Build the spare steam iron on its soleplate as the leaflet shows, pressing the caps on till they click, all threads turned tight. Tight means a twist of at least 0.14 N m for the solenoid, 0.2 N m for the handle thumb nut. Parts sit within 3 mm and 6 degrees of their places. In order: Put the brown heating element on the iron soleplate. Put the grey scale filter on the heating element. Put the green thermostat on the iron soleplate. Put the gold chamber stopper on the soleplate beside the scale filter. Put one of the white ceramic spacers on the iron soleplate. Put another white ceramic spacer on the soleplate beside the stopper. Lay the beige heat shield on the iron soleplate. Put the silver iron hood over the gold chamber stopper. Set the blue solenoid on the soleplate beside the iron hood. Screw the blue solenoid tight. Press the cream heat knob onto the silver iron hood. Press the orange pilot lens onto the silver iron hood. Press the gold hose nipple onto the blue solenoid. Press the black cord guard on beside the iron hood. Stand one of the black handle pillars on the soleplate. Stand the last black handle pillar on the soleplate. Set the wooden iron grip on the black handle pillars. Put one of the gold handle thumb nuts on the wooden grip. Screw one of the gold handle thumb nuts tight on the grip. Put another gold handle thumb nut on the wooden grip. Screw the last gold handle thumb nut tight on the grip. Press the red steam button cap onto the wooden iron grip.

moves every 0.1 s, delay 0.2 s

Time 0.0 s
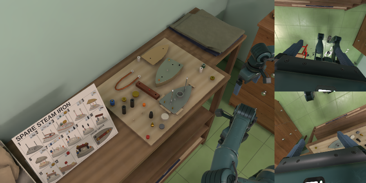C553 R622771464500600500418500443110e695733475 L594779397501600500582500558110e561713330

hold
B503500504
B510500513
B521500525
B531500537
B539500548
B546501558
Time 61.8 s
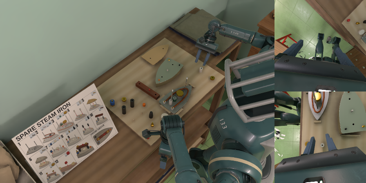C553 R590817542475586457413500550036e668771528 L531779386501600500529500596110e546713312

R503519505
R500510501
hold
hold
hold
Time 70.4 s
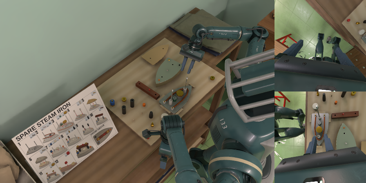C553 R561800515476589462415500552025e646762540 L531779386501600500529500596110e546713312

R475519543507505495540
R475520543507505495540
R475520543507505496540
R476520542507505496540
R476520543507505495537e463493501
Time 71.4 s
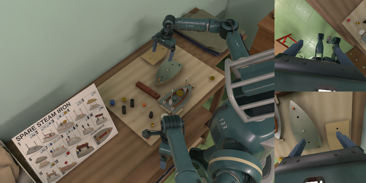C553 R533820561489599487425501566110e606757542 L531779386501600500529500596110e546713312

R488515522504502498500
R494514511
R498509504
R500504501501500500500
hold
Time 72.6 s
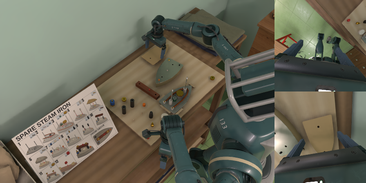C553 R526829574494600494428500570110e592761538 L531779386501600500529500596110e546713312

R500510500501500501500
R500512499
R500512500
R499507500
R500502500
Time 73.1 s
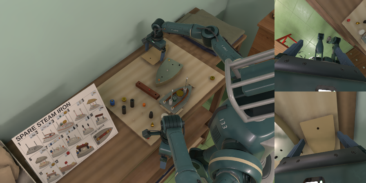C553 R526835574493600495429499570110e592764538 L531779386501600500529500596110e546713312

hold
R501500500500500500477
R500500500
hold
hold
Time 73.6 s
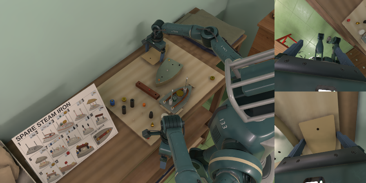C553 R526836574493600495428499570100e592764538 L531779386501600500529500596110e546713312

hold
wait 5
R500491500
R501481497
R504472488
R507466477
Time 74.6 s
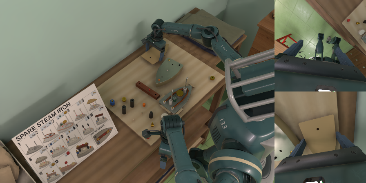C553 R526832573493600495428499570099e593762539 L531779386501600500529500596110e546713312

R511468466
R513473458499500499500e531485506
R514475454
R514475453
R514477453
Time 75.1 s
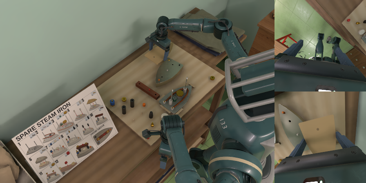C553 R532815554493600495428499570099e609754543 L531779386501600500529500596110e546713312

R515480452
R515483450
R515486449
R515489448
R515492447e502494500
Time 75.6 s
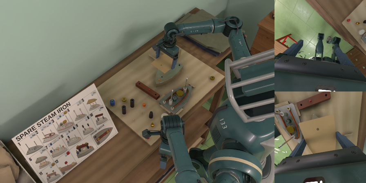C553 R540805527493600495428498570099e618752543 L531779386501600500529500596110e546713312

R515494448e497492499
R515496448
R514498453
R511499462
R507505474
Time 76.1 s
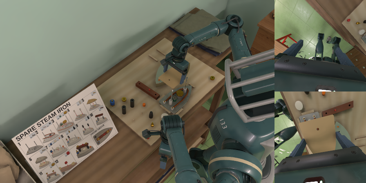C553 R549802500493600495428498570099e615749543 L531779386501600500529500596110e546713312

R503509487
R501507495
hold
hold
hold
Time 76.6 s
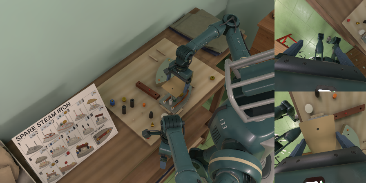C553 R551804492494600495428499570099e612749543 L531779386501600500529500596110e546713312

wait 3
R501502501500501500500
R502504501
R502507500
R501510500
R500510500
R500508500
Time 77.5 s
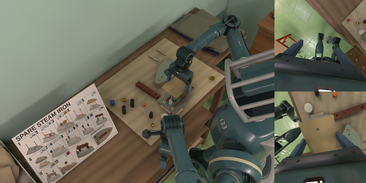C553 R551807492494600495429499570099e613750543 L531779386501600500529500596110e546713312

R500505500
hold
hold
R500502500
R500498500
R500498501
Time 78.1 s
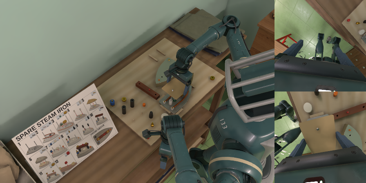C553 R551808492493600495429499570099e613751543 L531779386501600500529500596110e546713312

R500498502
R501499502
hold
R501500502
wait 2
R501500500
R501500497
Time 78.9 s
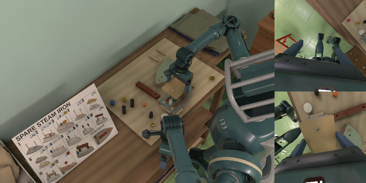C553 R551808493493600494429499570099e613751543 L531779385501600500529500596110e546713312

hold
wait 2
R500499500
R500500501
hold
R500502501
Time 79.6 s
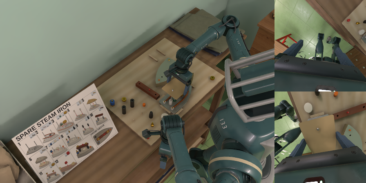C553 R551808492494600495429499570099e613751543 L531779386501600500529500596110e546713312

R500504501
R500505500
R500503500
hold
hold
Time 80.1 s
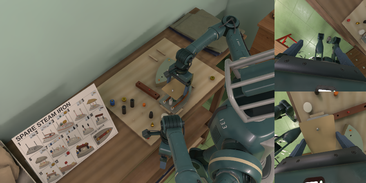C553 R551810492494600495429499570099e613751543 L531779386501600500529500596110e546713312

R500506500
R500513500
R500521500e499503501
R500527500e496505500
R500529500e495507500
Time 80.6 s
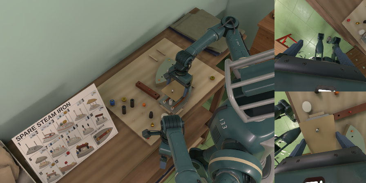C553 R551815492494600495429499570099e612752543 L531779386501600500529500596110e546713312

R500527500e495507500
R500521500e496506500
R500515500e499504501
R500507500
hold
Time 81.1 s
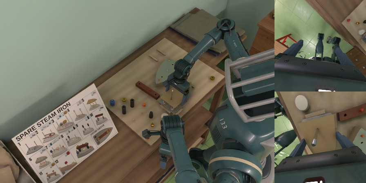C553 R551829492494600495429499570099e610756543 L531779386501600500529500596110e546713312

hold
R500501500500500500510
R500501500500500500508
R500500500
hold
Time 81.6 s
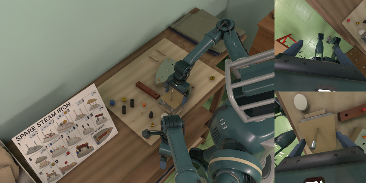C553 R551829492493600495429499570107e610756543 L531779386501600500529500596110e546713312

hold
hold
R500491501500501500500
R499483504500503500500
R497481515500511499500
R495484527500521498500
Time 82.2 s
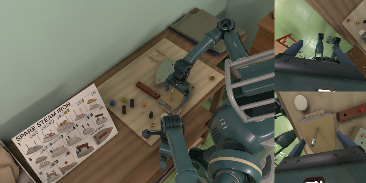C553 R551825493493600495431499572107e611755543 L531779386501600500529500596110e546713312

R493491536501530497500
R492497540501537496503
R493500536499542496500e505498500
R495500529498544497500
R495500524497544497500
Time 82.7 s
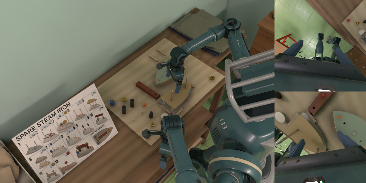C553 R547821511497600497484502599110e617755544 L531779386501600500529500596110e546713312

R496501520496544496500
R496500518496545496500
R496499516497545497500
R496500514496544497500
R496500514496544497500e503498500
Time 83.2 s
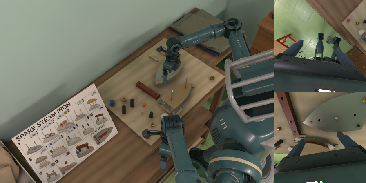C553 R545820523499600491565507576110e618756544 L531779386501600500529500596110e546713312

R496500514496544497500e504498500
R496500513496544497500e504499500
R496500513496544497500
R496500514496544498500
R496501513495542498500
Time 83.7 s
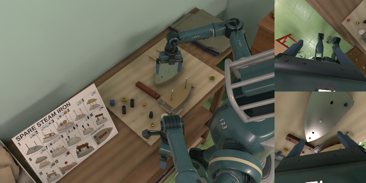C553 R543820530494599485600506500110e620755544 L531779386501600500529500596110e546713312

R496502512496538498500
R497506509498526498500
R499509505498515499500
R500507502499507499500
hold
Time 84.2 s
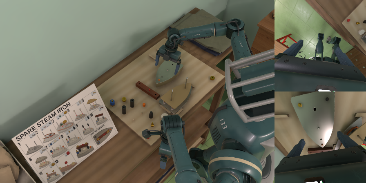C553 R541823536488598484583501444110e621757544 L531779386501600500529500596110e546713312

hold
hold
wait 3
R499503500
R499507499
R500511499500500501500
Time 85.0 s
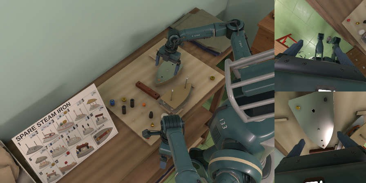C553 R541824536489598484582500443110e621757544 L531779386501600500529500596110e546713312

R500512500
R500514500
R500514500
R500514500
R500512500
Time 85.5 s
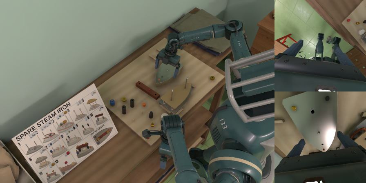C553 R541831536488598484582501443110e620758544 L531779386501600500529500596110e546713312

R500507500
hold
hold
R500500500500500500480
hold
hold
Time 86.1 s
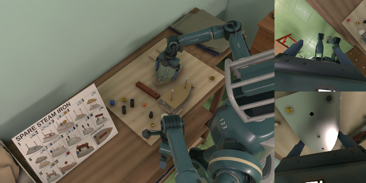C553 R541834536488598484582501443109e619759544 L531779386501600500529500596110e546713312

hold
hold
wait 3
R500492500
R500481500
R500466500e505490499
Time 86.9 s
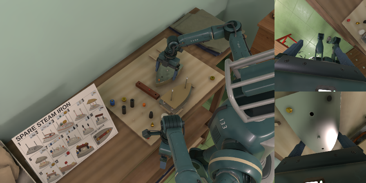C553 R541833536488598484582501443103e620759544 L531779386501600500529500596110e546713312

R501456499500498500500
R502454496500491500500
R504458491500482499500
R506467486500470499500
R509475482500461500500
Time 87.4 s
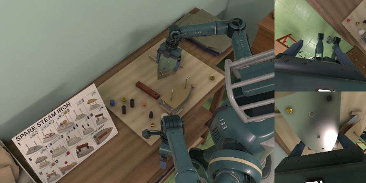C553 R542812534490598482589501455103e622755544 L531779386501600500529500596110e546713312

R510479481500457500500
R510481481501456500500
R510482481501456500500
R510483481500456500500e492491499
R510486482500457500500e490489498
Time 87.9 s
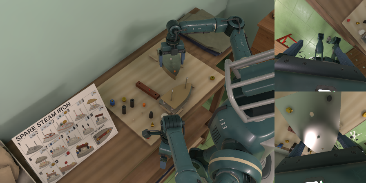C553 R548800523506598482594500534103e618752543 L531779386501600500529500596110e546713312

R510489482500456500500
R509492482500456500500
R509494483500457500500
R509496483500457500500
R508498483500456500500
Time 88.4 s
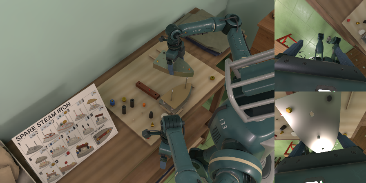C553 R553794514518598493536500593103e614748543 L531779386501600500529500596110e546713312

R507500483500456500500e492495498
R508502483500457500500e494495498
R507504483500458500500e494498499
R506508484500461500500e494499499
R505516488500471500500
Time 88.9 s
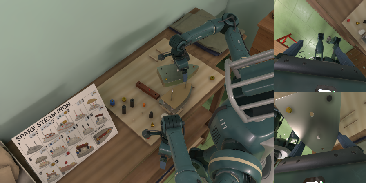C553 R557795504517598510454499589103e609747542 L531779386501600500529500596110e546713312

R503523493499482500500
R501524497499491500500
R500519499
R500510499
hold
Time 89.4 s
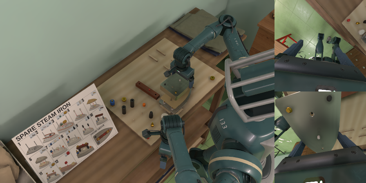C553 R559806500513598514429499570103e608750542 L531779386501600500529500596110e546713312

hold
R500499500
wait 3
R501501500
R502504500499500500500
R501507500
R500508500
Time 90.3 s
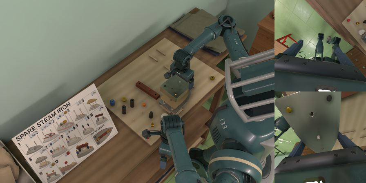C553 R559808500513598514429500570103e608750542 L531779386501600500529500596110e546713312

R500508500
R500508500
hold
hold
R500499500
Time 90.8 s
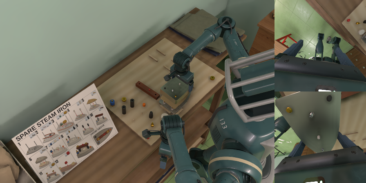C553 R559812501513598513429500570103e608752542 L531779386501600500529500596110e546713312

hold
R500500500
R500505500
R500511500
R500519500
R500526500
R500528500
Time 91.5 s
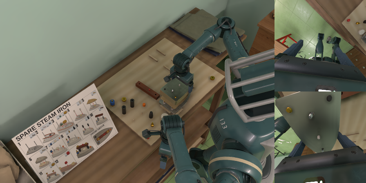C553 R559816501513598514429500570103e608754542 L531779386501600500529500596110e546713312

R500526499e496505500
R500520499
R499513500
R500506500
hold
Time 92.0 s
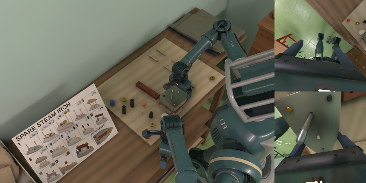C553 R559830501513598514429500570103e605757542 L531779386501600500529500596110e546713312

hold
hold
hold
R500500500500500500510
hold
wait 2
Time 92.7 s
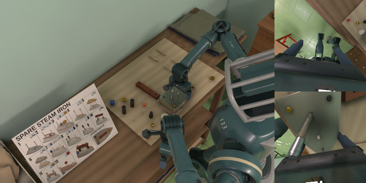C553 R559831501513598514429500570109e605757542 L531779386501600500529500596110e546713312

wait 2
R500492500
R500481500
R500468500
R500459500
R496453499499500500500
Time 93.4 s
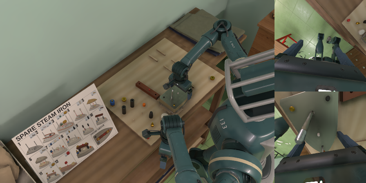C553 R559825501513598513429500570110e607755542 L531779386501600500529500596110e546713312

R491453498499501501500e499482498
R478463497498502503500
R465476495496503504460
R454488493494503505460
R448498492494504507460
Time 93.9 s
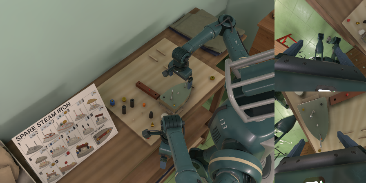C553 R552802499510599510430500572109e603747541 L531779386501600500529500596110e546713312

R446503491494505508460
R446505491494504508460e470499488
R446507492494504508465e471500487
R446510492494504509500
R446513492494504509500
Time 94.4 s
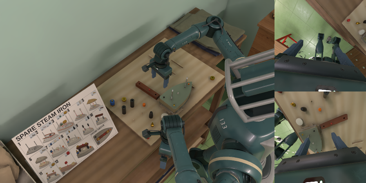C553 R523801495498600498436500577064e587747534 L531779386501600500529500596110e546713312

R447515492495505508500
R448518493495505508500
R449521493495504509500
R449522493495504509500
R450522493495504508500
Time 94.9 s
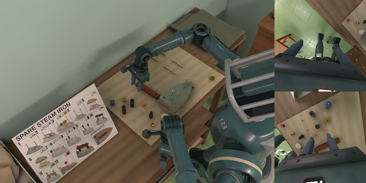C553 R494809490483598488443501582043e571754525 L531779386501600500529500596110e546713312

R454521494496504508500
R460520495497503507500
R474518497498502505500
R487517498
R495510500500501502500
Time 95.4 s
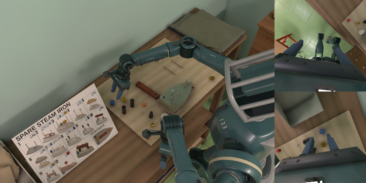C553 R470820486470593481448501586043e559763513 L531779386501600500529500596110e546713312

hold
hold
hold
hold
hold
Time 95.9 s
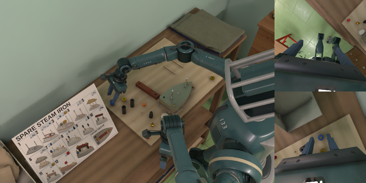C553 R468823486468593481449500586043e559764512 L531779386501600500529500596110e546713312

hold
R500505500
R501511500
R501517500500500499500
R501519500
R500516500
R500512500500499500460
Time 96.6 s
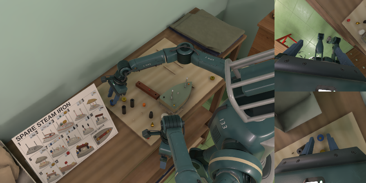C553 R468830486468593481449501586043e559768511 L531779386501600500529500596110e546713312

R500507500500500500460
R500502500500500500460
hold
R500500500
hold
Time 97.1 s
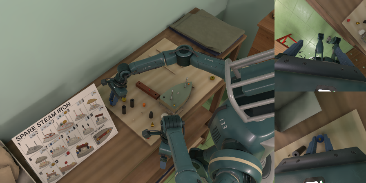C553 R468833486469593481449501586023e558769510 L531779386501600500529500596110e546713312

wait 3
R501492499500499500500
R504484499500495500500
R513479497500485500500
R524478494500473500500e511488516
R531477493500464500500
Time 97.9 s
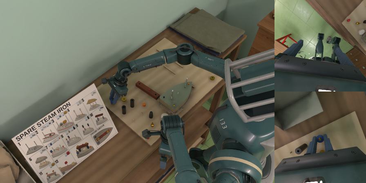C553 R473826485472593476435500576023e560767513 L531779386501600500529500596110e546713312

R535477493500459500500
R537478492500457500500
R538477493500456499500
R539478494500456499500
R538480494500457499500
